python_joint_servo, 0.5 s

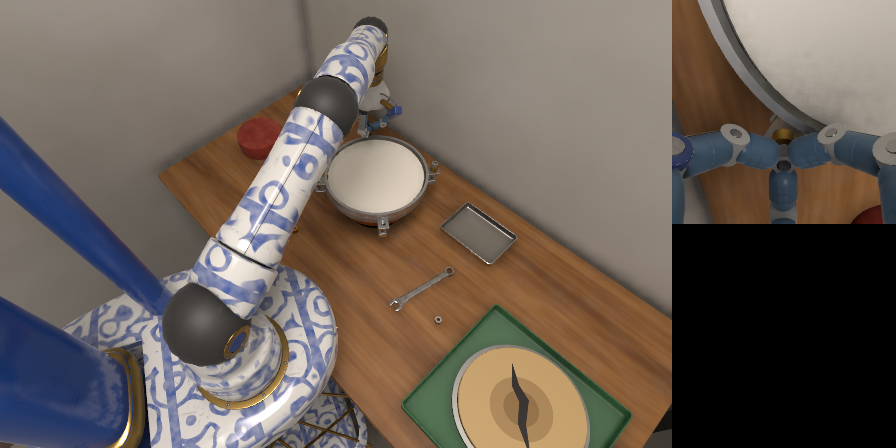R joints -38 67 28 48 -27 70 -109, 478 472 895, -1 0 -100, -98 20 1, 8, tips 0 -12 132, 10 6 132, -11 6 132. Torso joints 567. Base. Camera 191 -252 1642, 13 54 -83, 94 -33 -7
arm.servo_j([-0.657, 1.176, 0.490, 0.832, -0.472, 1.230, -1.905])
arm.gripper.move(0.008)
arm.move_thumb(0.000, -0.012, 0.132)
arm.move_index(0.010, 0.006, 0.132)
arm.move_middle(-0.011, 0.006, 0.132)
torso.move(0.567)
base.move(0.000, 0.000, 0.000)

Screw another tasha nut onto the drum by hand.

arm.servo_j([-0.682, 1.163, 0.417, 0.834, -0.399, 1.214, -1.497])
arm.gripper.move(0.000)
arm.move_thumb(0.000, -0.008, 0.129)
arm.move_index(0.005, 0.002, 0.128)
arm.move_middle(-0.005, 0.003, 0.127)
